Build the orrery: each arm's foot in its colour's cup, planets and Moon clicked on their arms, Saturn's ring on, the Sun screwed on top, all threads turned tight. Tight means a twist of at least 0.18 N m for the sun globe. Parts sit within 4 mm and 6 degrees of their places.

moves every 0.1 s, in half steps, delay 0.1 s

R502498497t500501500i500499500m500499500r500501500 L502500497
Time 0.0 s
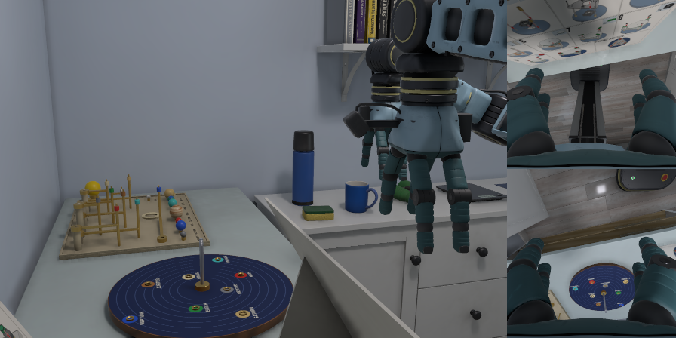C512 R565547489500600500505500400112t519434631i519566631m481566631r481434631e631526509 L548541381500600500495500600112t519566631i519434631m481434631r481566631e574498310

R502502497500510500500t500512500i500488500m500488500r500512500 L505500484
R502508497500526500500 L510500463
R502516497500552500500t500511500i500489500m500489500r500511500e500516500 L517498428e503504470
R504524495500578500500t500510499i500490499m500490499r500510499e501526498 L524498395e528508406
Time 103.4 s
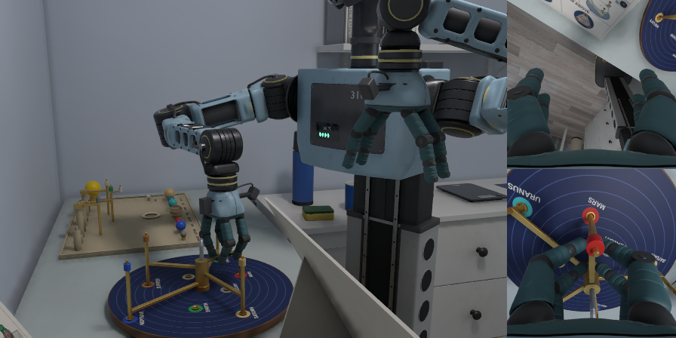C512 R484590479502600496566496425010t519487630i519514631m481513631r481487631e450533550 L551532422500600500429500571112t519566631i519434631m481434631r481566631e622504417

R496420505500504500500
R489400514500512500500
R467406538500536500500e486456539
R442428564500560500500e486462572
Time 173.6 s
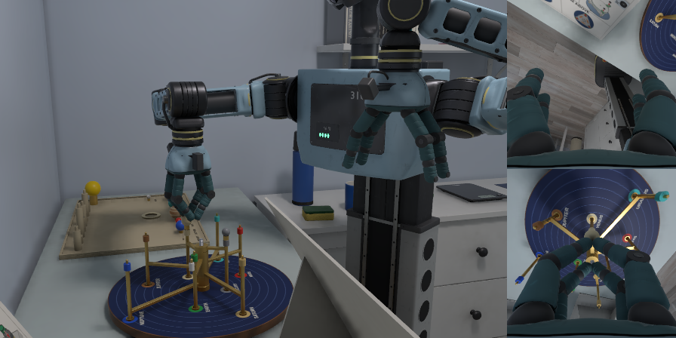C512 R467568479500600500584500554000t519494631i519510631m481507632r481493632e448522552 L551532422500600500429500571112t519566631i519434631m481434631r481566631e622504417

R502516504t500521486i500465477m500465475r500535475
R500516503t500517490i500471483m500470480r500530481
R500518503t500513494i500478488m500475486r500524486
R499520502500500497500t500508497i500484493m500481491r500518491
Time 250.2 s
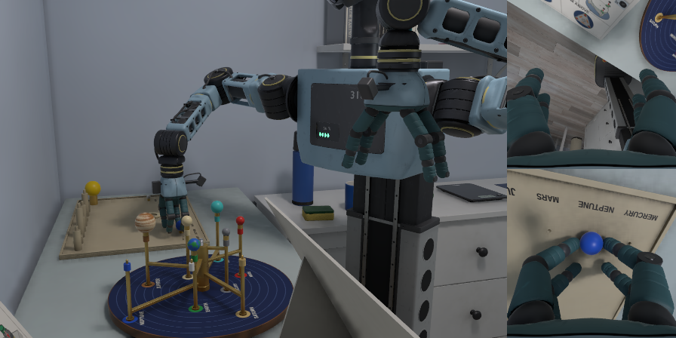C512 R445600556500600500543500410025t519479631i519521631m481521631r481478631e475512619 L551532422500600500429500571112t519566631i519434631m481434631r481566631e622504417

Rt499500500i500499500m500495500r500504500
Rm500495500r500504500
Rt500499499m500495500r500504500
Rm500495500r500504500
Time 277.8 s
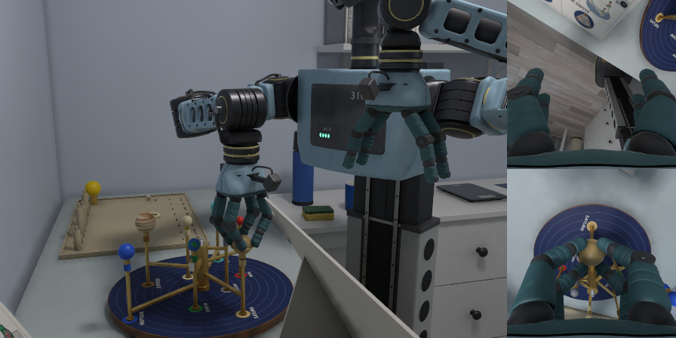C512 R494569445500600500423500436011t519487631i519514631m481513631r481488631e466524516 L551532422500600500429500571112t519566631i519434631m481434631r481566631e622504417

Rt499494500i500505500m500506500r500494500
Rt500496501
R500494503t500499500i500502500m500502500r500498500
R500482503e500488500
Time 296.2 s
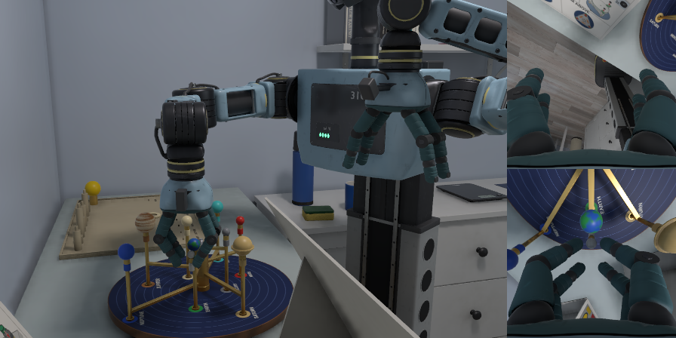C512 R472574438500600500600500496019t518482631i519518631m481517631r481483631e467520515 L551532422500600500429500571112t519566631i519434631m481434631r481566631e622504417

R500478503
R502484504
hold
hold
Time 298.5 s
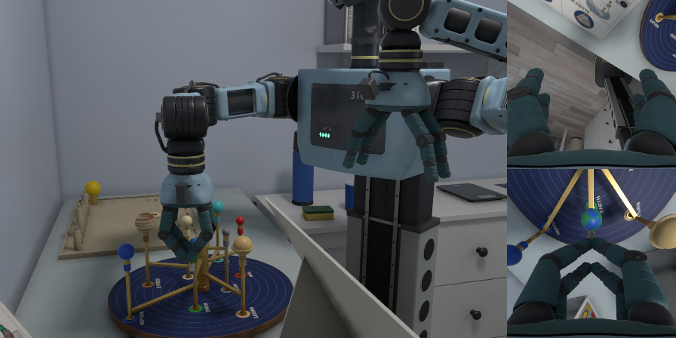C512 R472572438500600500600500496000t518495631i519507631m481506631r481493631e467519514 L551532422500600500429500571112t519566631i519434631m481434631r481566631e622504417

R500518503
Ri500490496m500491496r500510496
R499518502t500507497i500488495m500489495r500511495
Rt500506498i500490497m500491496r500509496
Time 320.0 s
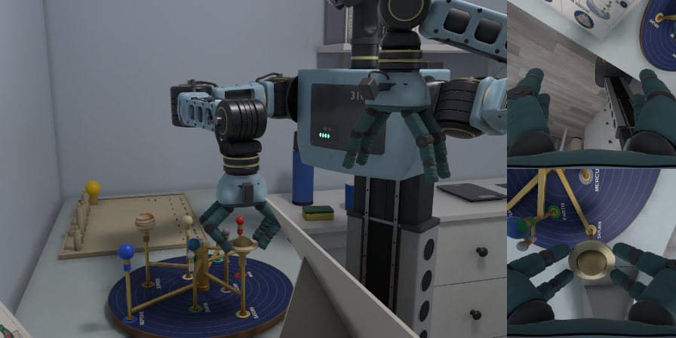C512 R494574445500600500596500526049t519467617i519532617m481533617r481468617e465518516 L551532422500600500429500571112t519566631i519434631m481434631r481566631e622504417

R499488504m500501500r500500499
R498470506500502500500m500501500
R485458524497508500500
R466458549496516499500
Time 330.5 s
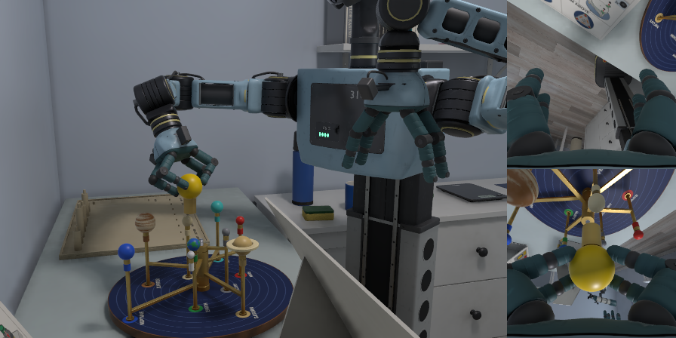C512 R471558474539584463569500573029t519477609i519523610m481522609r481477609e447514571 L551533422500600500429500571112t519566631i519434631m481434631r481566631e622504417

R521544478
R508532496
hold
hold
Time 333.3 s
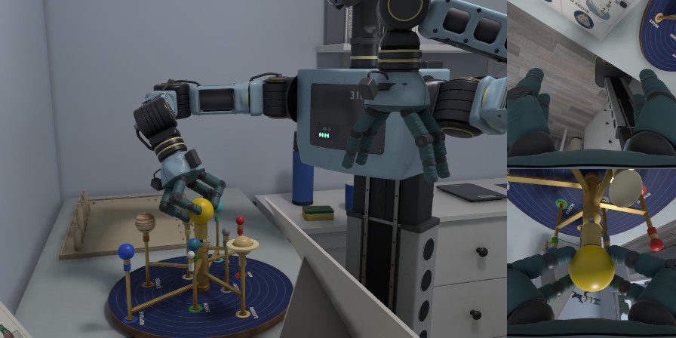C512 R476568468545583466560500580029t519477609i519523610m481522609r481477609e447519563 L551532422500600500429500571112t519566631i519434631m481434631r481566631e622504417

R502506504
R502506501
R502508501
R502508501
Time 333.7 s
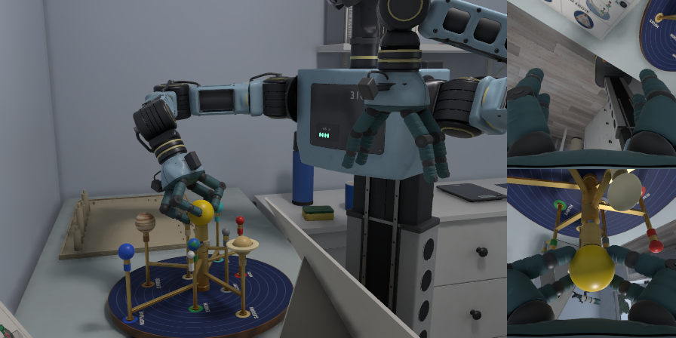C512 R476569468546583467560499580029t519477609i519523610m481522609r481477609e447519563 L551532422500600500429500571112t519566631i519434631m481434631r481566631e622504417

R500508503
R500508503
R500506503
hold
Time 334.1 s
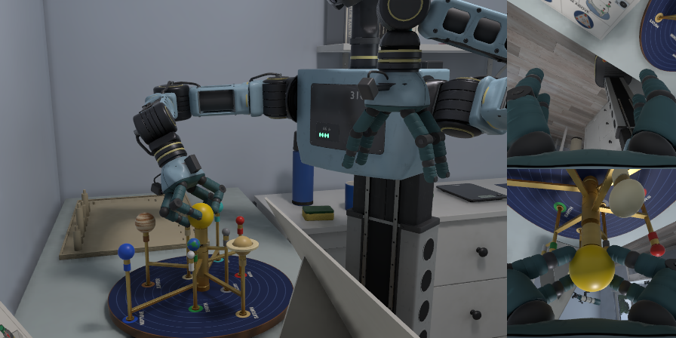C512 R476571468546583467560499580029t519477609i519523610m481522609r481477609e447520563 L551532422500600500429500571112t519566631i519434631m481434631r481566631e622504417

hold
Rt500503498i500494497m500494496r500506496
Rt500501500i500498499m500498499r500502499
Rt500499500i500501500m500501500r500499500
R502500501t500498501i500503501m500503501r500498501
Rt500497502i500504502m500504502r500497502
Rt500490508i500510507m500510507r500491507
Rm500511507r500490507
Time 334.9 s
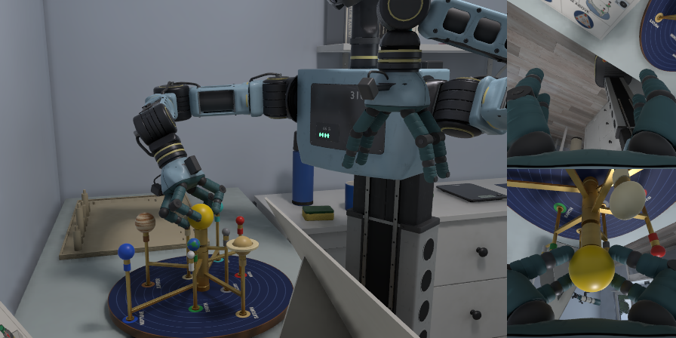C512 R476571468546583467560499580036t519474611i519526611m481526611r481475610e447520563 L551532422500600500429500570112t519566631i519434631m481434631r481566631e622504417

Rt500495504i500505504m500506504r500493505
Rm500501501r500498501
R500500503501496506500t500501499
R500500503503490510500
R500500503504480518500e500484473
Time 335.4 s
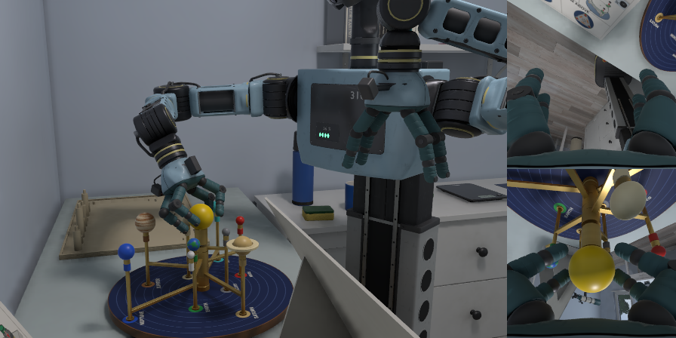C512 R476571468545583467560499580049t519468616i519533616m481532616r481467616e447520563 L551532422500600500429500571112t519566631i519434631m481434631r481566631e622504417

R500500503506470525500
R500500503507464530500
R502498504510462533500
R499498504509462534500
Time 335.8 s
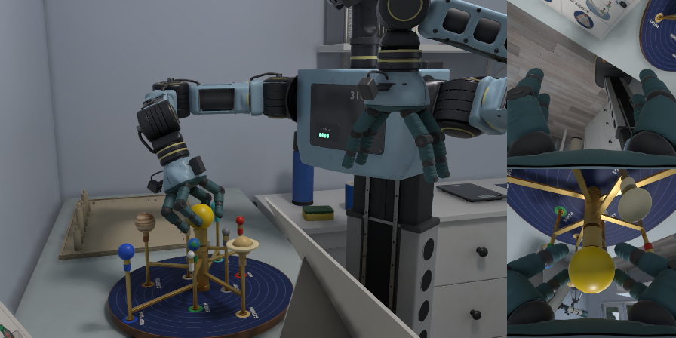C512 R475571468539589476548503588049t519468616i519533616m481532616r481468616e447518558 L551532422500600500429500570112t519566631i519434631m481434631r481566631e622504417

R499500504511460536500
R498500503509460534500
R500500503509460534500
R499498502509460534500e511474458
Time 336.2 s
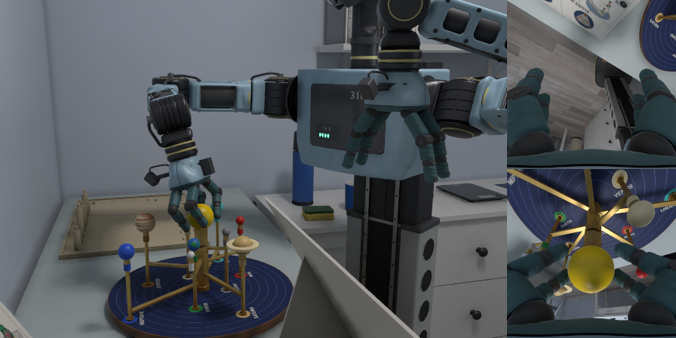C512 R475572469525596488526505596049t519468616i519533616m481532616r481468616e448514551 L551532422500600500429500571112t519566631i519434631m481434631r481566631e622504417

R499498504509462534500
R498498503508464533500
R499498504508470529500
R500498503506478519500
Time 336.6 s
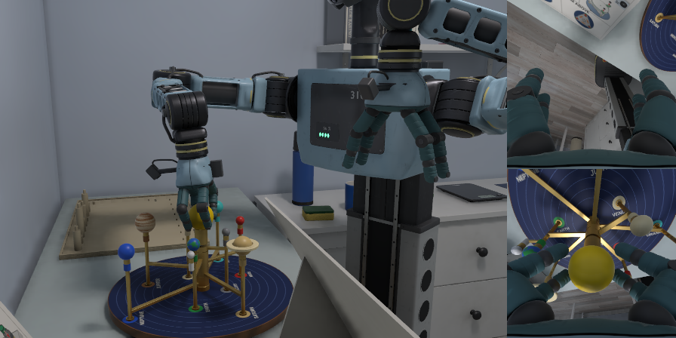C512 R474572469508600497504503600049t519468616i519533616m481532616r481468616e449510545 L551532422500600500429500571112t519566631i519434631m481434631r481566631e622504417

hold
hold
hold
hold
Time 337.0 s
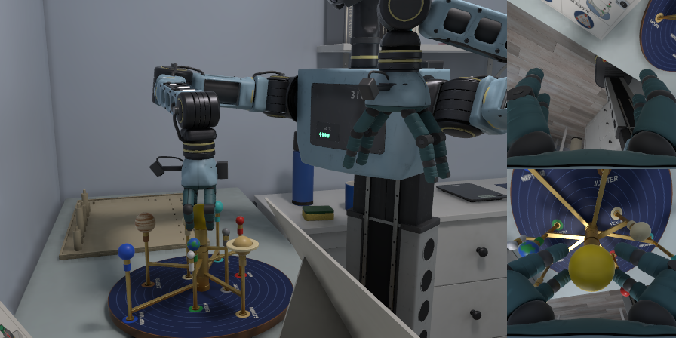C512 R474572469500600500494500600049t519468616i519533616m481532616r481468616e450509542 L551532422500600500429500571112t519566631i519434631m481434631r481566631e622504417

Rt500510493i500490493m500490493r500510493
hold
Rt500509494i500491494m500491494r500509494
Rt500502499i500492497m500492497r500508497
Rt500499500i500499500m500500499r500501500
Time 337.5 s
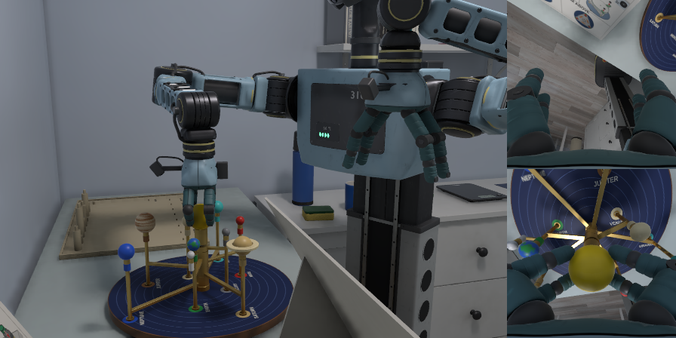C512 R474572469500600500494500600032t519476610i519524610m481524610r481476610e450509542 L551532422500600500429500570112t519566631i519434631m481434631r481566631e622504417

Rt500502498i500496498m500496498r500504498
Rt500506497i500492496m500493496r500508496
Rt500504498i500495498m500496498r500506497
R500498503500508500500
R500498503500524500500i500496498
R498498503499554502500e501494498
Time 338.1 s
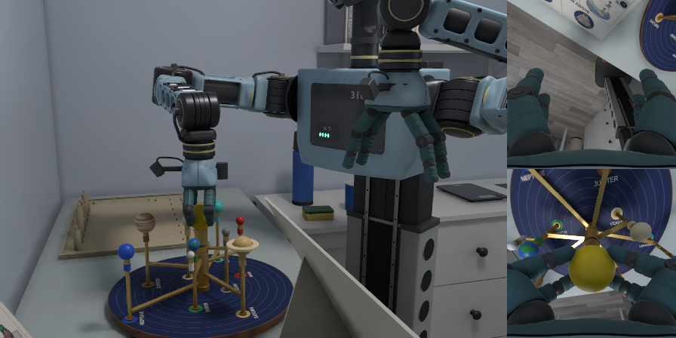C512 R474572469500600500495500600030t519477609i519523610m481522609r481477610e450509542 L551532422500600500429500570112t519566631i519434631m481434631r481566631e622504417

R498498503499594502500
R499498504499624502500
R500498503500642500500t500504498i500494497m500495498r500506497e502492497
R500498503498648499500i500493497m500494498r500507497
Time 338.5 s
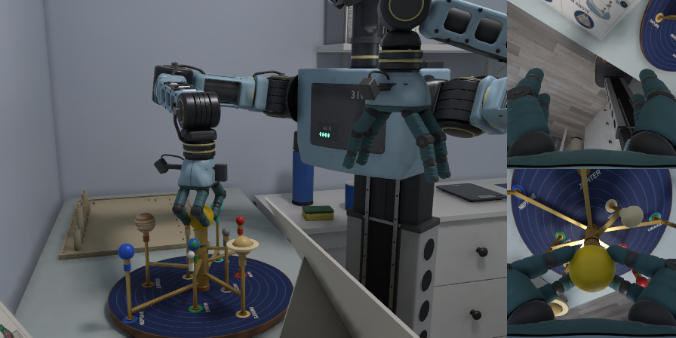C512 R474572469499600500537500593030t519477609i519523610m481522609r481477610e451508542 L551532422500600500429500570112t519566631i519434631m481434631r481566631e622504417

R500498503500650500500t500505498i500492496m500493497r500508496
R500498503500652500500e502492497
R500498503500652500500
R500498503500652500500e503484500
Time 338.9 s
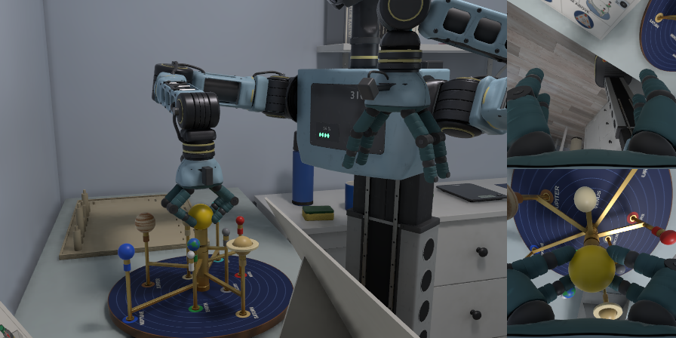C512 R474572469500600500594500535029t519477609i519523610m481522609r481478610e451507542 L551532422500600500429500570112t519566631i519434631m481434631r481566631e622504417

R500498503500650500500
R500498503500650500500
R502498504500650500500
R500498503500652500500e504490495
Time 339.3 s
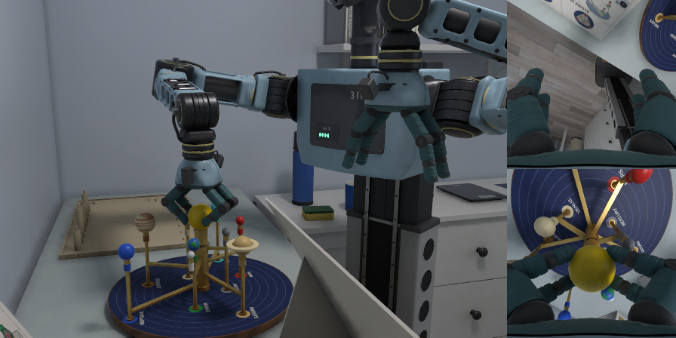C512 R474572469500600500588500453029t519477609i519523610m481522609r481478610e451505542 L551532422500600500429500571112t519566631i519434631m481434631r481566631e622504417

R500498503500652500500
R500498503500652500500
R502498501500652500500e504484498
R502498501500650500500
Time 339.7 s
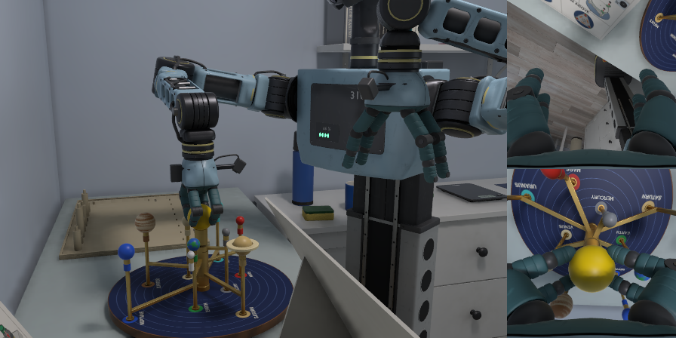C512 R474572469500600500523500403029t519477609i519523610m481522609r481478610e451504542 L551532422500600500429500571112t519566631i519434631m481434631r481566631e622504417

R502498501500650500500
R502498501502650501500
R502498501500652500500e505486496
R502498501500652500500
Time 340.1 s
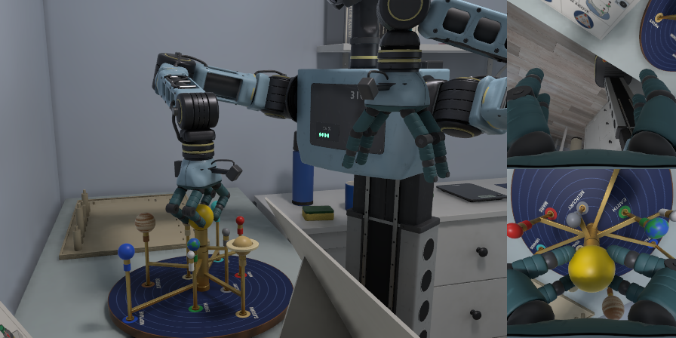C512 R474572470500600500443500418029t519477609i519522610m481521609r481478610e452502542 L551532422500600500429500571112t519566631i519434631m481434631r481566631e622504417

R502498501500652500500
R500498500500652500500e506484495
R499498502500652500500
R499498502500650500500
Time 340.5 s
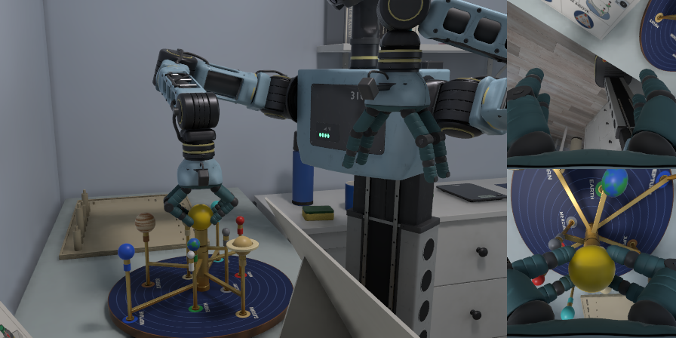C512 R474572470500600500401500489029t519477609i519522610m481521609r481478610e453500541 L551532422500600500429500570112t519566631i519434631m481434631r481566631e622504417

R499498502500650500500e508482493
R499498502500626500500
R499498502500582500500
hold
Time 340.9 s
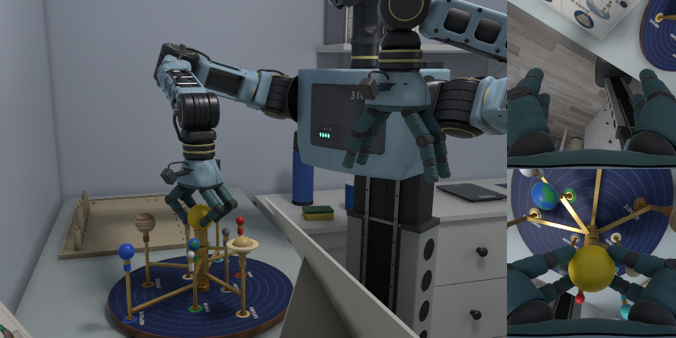C512 R474572469500600500424500565029t519477609i519522610m481521609r481478610e454497541 L551532422500600500429500571112t519566631i519434631m481434631r481566631e622504417

hold
hold
hold
R499498502500492500500t500504498i500494497m500495498r500505498
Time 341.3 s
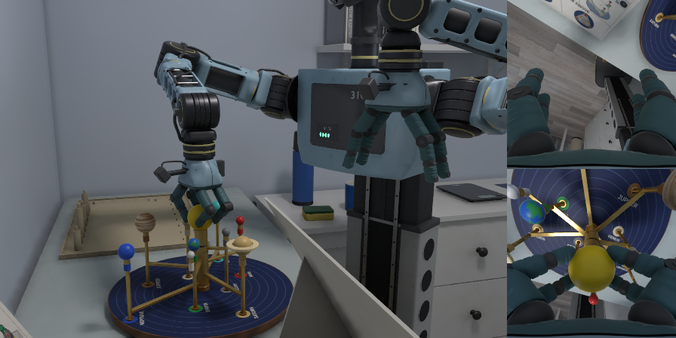C512 R474572469500600500437500577029t519477609i519522610m481521609r481478610e454496541 L551532422500600500429500571112t519566631i519434631m481434631r481566631e622504417

R500498503500476500500t500501499i500498499m500498499r500502499
R500498503500436500500t500499500i500501500m500501500r500499500
R500498503500396500500t500497501i500503500m500503500r500497500e496510502
R500500503500364500500t500497502i500504501m500504501r500496501
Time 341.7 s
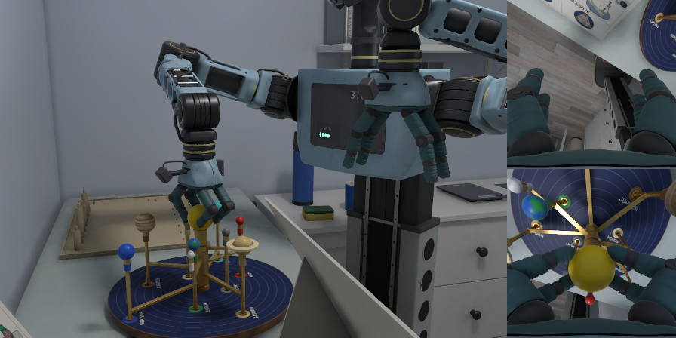C512 R474572469500600500428500569031t519476609i519523610m481522610r481477610e454497541 L551532422500600500429500571112t519566631i519434631m481434631r481566631e622504417

R500500503500352500500t500494504i500506503m500507503r500494503
R500500503500348500500t500497503i500504503m500506504r500496503e496518499
R500500503500346500500i500502502r500498502
R500498503500346500500m500501501
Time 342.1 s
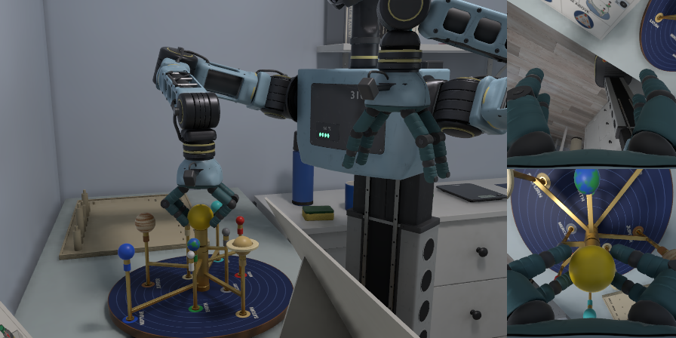C512 R474572469500600500400500499041t519471613i519528612m481528612r481472612e453499541 L551532422500600500429500571112t519566631i519434631m481434631r481566631e622504417

R500498503500346500500e497514498
R500500503500346500500
R500500503500346500500
R500500503500346500500e497512500
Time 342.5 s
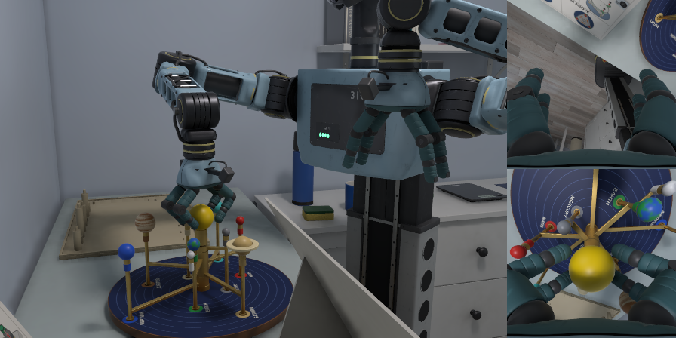C512 R474572469500600500436500423041t519471613i519529613m481529613r481471613e452502542 L551532422500600500429500571112t519566631i519434631m481434631r481566631e622504417

R500498503500346500500
R500498503500346500500
R500500503500346500500e500508497
R502500501500346500500
